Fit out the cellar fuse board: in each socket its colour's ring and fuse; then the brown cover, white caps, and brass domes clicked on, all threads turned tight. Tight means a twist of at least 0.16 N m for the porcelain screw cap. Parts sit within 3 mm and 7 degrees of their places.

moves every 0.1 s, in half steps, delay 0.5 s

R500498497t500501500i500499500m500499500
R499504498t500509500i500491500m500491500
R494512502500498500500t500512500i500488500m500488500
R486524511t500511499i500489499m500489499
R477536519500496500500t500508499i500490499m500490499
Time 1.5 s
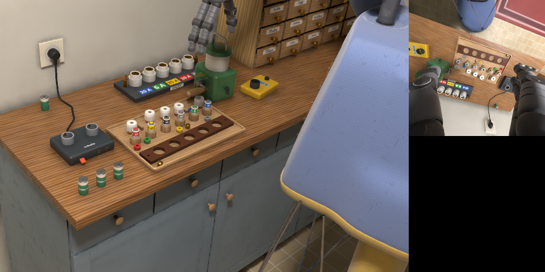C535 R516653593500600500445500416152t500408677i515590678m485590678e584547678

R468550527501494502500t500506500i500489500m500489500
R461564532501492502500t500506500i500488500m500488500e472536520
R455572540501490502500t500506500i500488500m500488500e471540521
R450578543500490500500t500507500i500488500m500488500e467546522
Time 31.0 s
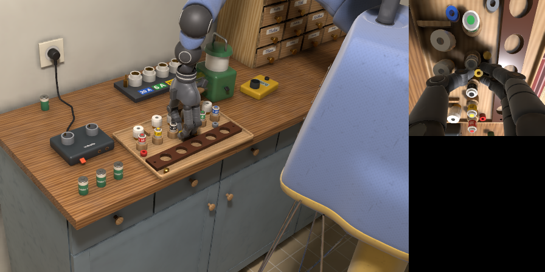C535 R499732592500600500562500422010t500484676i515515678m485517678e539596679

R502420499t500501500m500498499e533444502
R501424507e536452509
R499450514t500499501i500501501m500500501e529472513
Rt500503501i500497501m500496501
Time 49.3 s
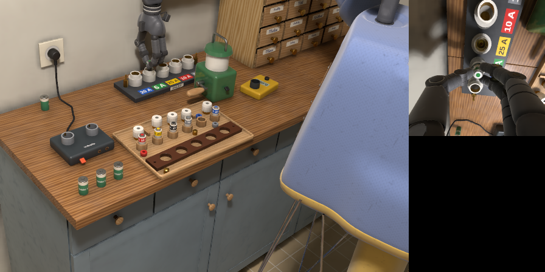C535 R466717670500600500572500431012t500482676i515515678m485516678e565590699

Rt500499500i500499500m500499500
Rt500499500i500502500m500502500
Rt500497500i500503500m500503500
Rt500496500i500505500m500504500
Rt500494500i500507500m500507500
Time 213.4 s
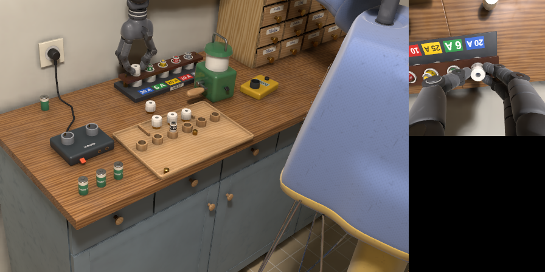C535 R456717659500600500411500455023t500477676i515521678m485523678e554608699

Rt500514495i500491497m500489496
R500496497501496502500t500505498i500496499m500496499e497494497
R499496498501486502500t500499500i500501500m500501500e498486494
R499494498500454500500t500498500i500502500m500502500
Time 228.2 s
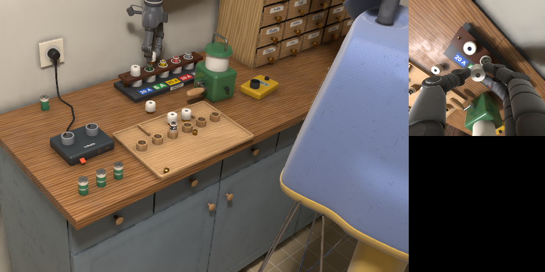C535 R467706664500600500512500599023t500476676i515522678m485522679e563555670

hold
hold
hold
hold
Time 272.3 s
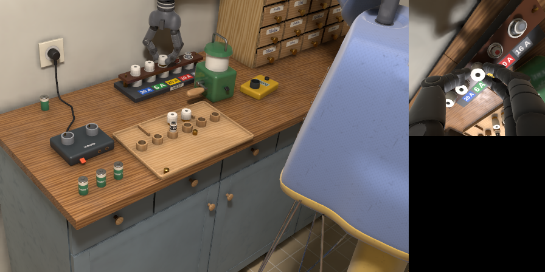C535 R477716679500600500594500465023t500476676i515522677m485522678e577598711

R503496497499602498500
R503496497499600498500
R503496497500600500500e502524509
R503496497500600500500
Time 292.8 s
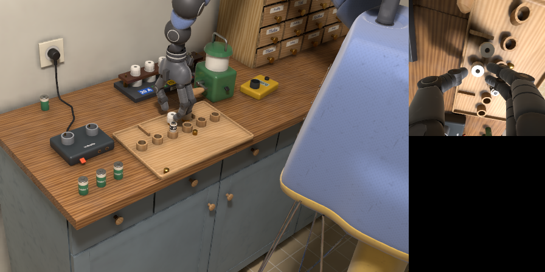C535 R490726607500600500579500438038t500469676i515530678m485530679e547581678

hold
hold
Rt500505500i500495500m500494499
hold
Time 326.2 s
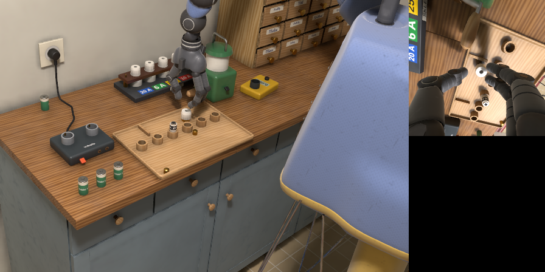C535 R500720616500600501586500450038t500469677i515529678m485530678e560579689

hold
hold
hold
R502506499500496500500
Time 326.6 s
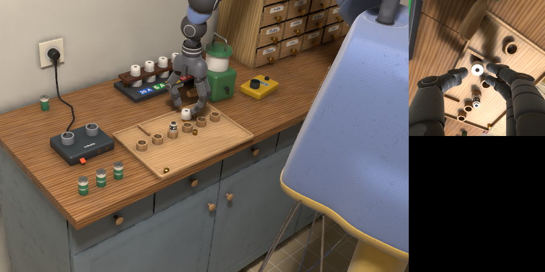C535 R501722613500600500592500460038t500469677i515529678m485530678e557580688

R500514497500492500500
R500520497500492500500
R499522498
R502522499
R500518497
R500510497
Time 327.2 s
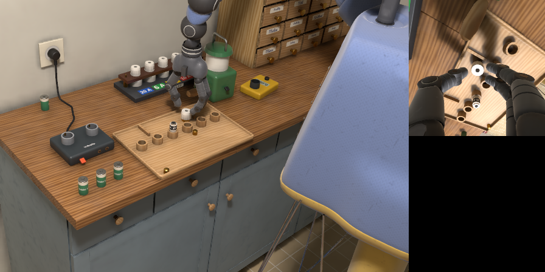C535 R501724613500600500593500463038t500469677i515529678m485530678e557581688

hold
hold
hold
Rt500505500i500495500m500495500
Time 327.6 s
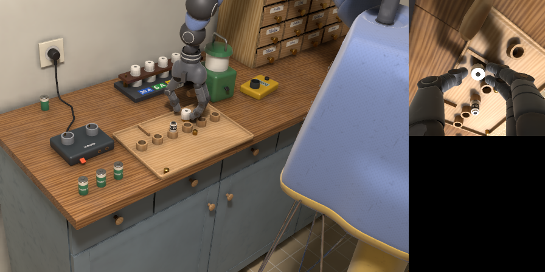C535 R501728614500600500593500464038t500469677i515529678m485530678e555584689

hold
Rt500505500i500495500m500495500
Rt500505500i500495500m500495500
Rt500505500i500495500m500495500
Rt500500499i500494500m500499500
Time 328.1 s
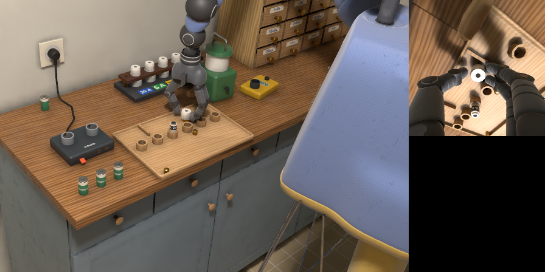C535 R501729614500600500593500464038t500469677i515529678m485530678e555585689

Rt500504499i500497499m500497499
Rt500509497i500495498m500494498
Rt500510497
Ri500494498m500494498
R502490496i500493498m500493498
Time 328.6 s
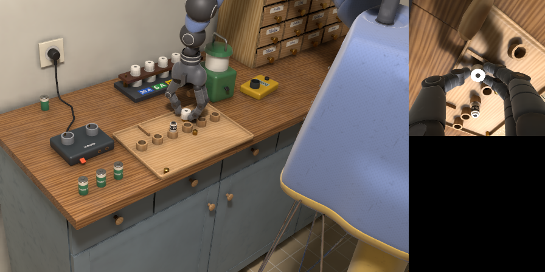C535 R501729614500600500593500464026t500475677i515523679m485524679e555585689

R502474496
R498450501500496500500e523466497
R496426508500494500500
R491414520502486499500
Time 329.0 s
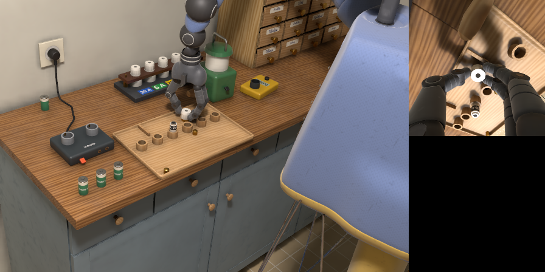C535 R501729614500600500593500464024t500477676i515522678m485523678e555585689

R483420540502474499500
R471436565500460500500t500509497i500492497m500492497e554464512
R464454589500448500500t500511497i500491497m500491497e552474517
R460470605500438500500t500512496i500490497m500490497e544484519
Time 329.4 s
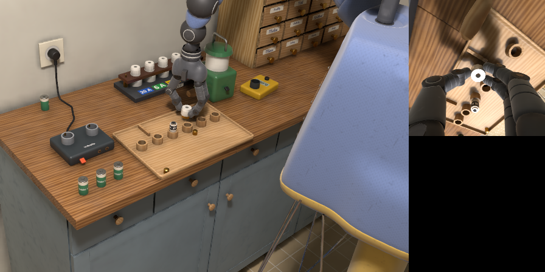C535 R501724614500600500594500465024t500477676i515522678m485523678e557581689

R458478612501434502500e535492518
R463486616501432502500e531494516
R474492620503430500500e531494516
R489494623503430500500e534496516
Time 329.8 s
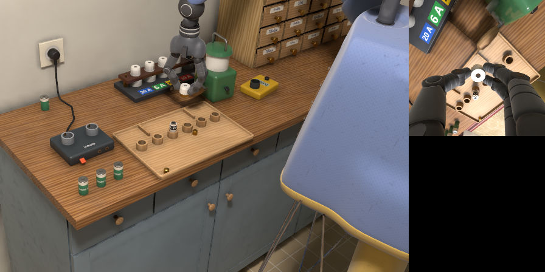C535 R497709622500600500598500482024t500477676i515522678m485523678e567572690

R505494623501432502500e544494519
R518496623501434502500
R526498621501432502500
R534502614503430500500
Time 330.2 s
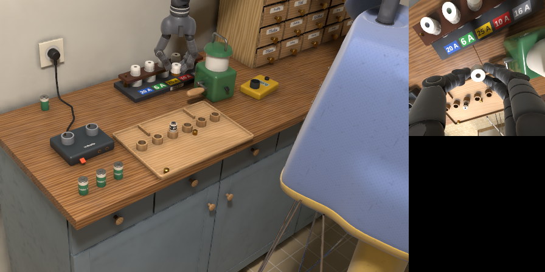C535 R489704646500600499596500528023t500477676i515522678m485523678e576568693

R541508604504426502500e543492514
R543512581503432500500e539504520
R537514552503446500500e538532536
R527518527503466500500e527548542
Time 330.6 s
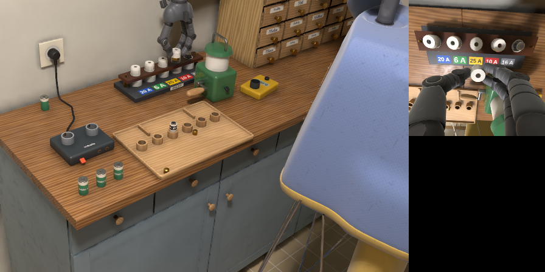C535 R489704672500600499571500570023t500477676i515522678m485523678e585567697

R513518510502484499500e512544534
R504512499500494500500t500510497i500492497m500492498e501530520
Rt500508498i500493498m500493498e496516508
hold
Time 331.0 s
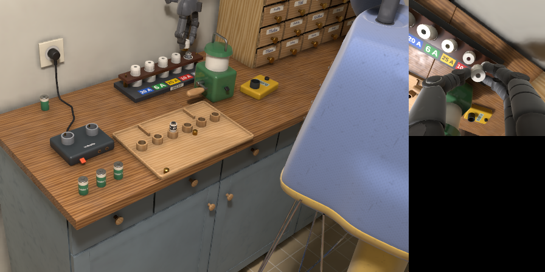C535 R496706695500600500528500596023t500477676i515522678m485523678e595566701

hold
R500496497
hold
hold
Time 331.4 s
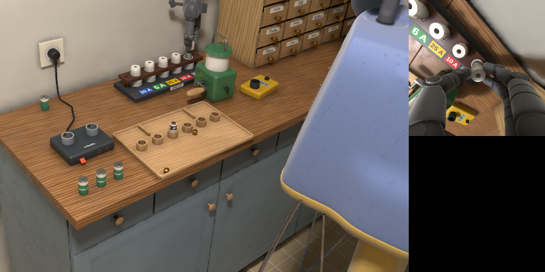C535 R500710699500600500512500599023t500477676i515522678m485523678e599573708

hold
R500498497
R499502498e496520511
R497506497e497532518
R499510498e498534520
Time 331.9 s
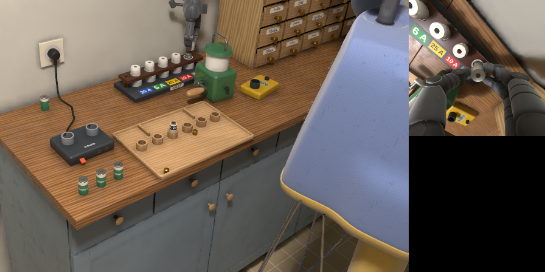C535 R500710699500600500512500599024t500476677i515522678m485523678e600574708

R499508498e498532517
R499506498e497530515
R500506497e497530515
R500506497e497530515
R500508497e498532517
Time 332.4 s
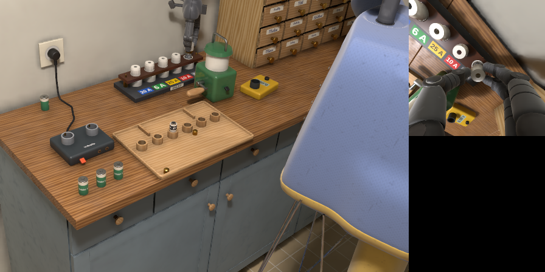C535 R500711699500600500512500599024t500476677i515522678m485523678e599576709

R500508497e500532516
R500506497e500532516
R502506496e499532514
R500504497t500510497e499524511
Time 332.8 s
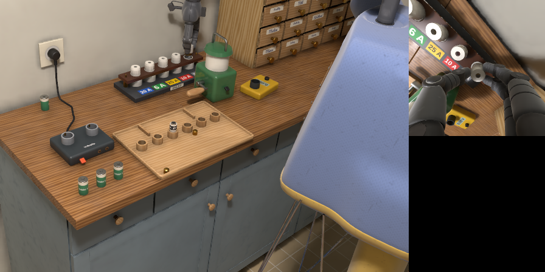C535 R499713699500600500512500599024t500476677i515522678m485523678e600581712

R502504499t500511496m500492498e498518507
R500496497t500512496i500493498e498504501
Rt500513495i500492497m500492497
hold
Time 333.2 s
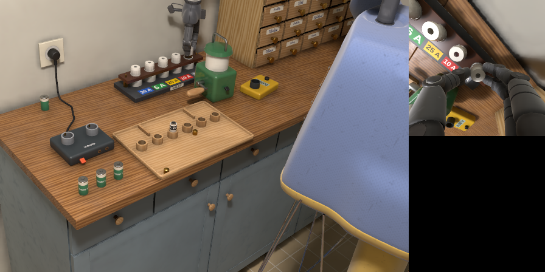C535 R499716699500600500512500599023t500476677i515521678m485522678e600588716

hold
hold
hold
R500496500500528500500t500511496i500494498m500493498
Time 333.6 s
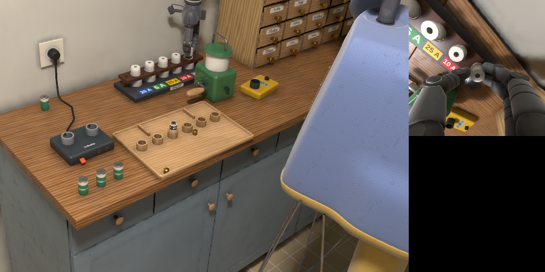C535 R499716699500600500512500599023t500476677i515521678m485522678e600589716

R500496500500558500500t500513496i500493498m500491498
R500496500500582500500t500514495i500492498
R500496500500594500500t500517494i500490497m500488497e500524510
R500496500500600500500t500519492i500489496m500487496
R502496499500602500500
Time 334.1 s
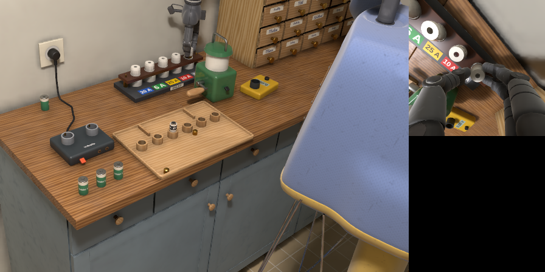C535 R499716699500600500513500599023t500476677i515521678m485522678e600589716

R502496499498602501500e503524510
R502496499498600501500
R502496499500600500500
R502496499500600500500e503526510
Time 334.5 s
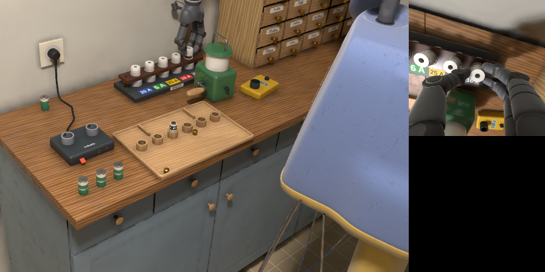C535 R499716699500600501567500574022t500476677i515520678m485522678e601593718

R503496497500600500500
R503496497498602501500e505522509
R503496497500602500500
R503496497501600502500
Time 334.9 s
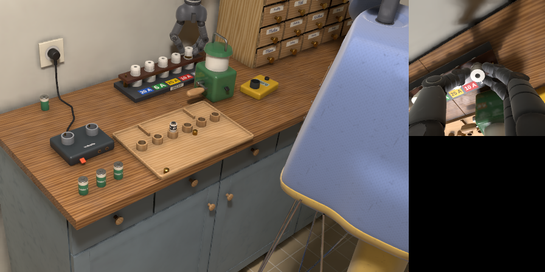C535 R499716699500600500599500511022t500477677i515520677m485522678e602597720

R502496496501600502500e508522509
R502496496500600500500
R502496496500600500500
R502496496500600500500e502520506
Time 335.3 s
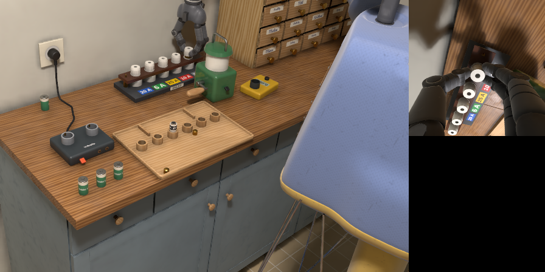C535 R500716700500600500581500441022t500477677i515520677m485522678e602601722

R502496496500602500500
R501496494500600500500e498516504
R499496496500596500500
R499496496500592500500e499494498
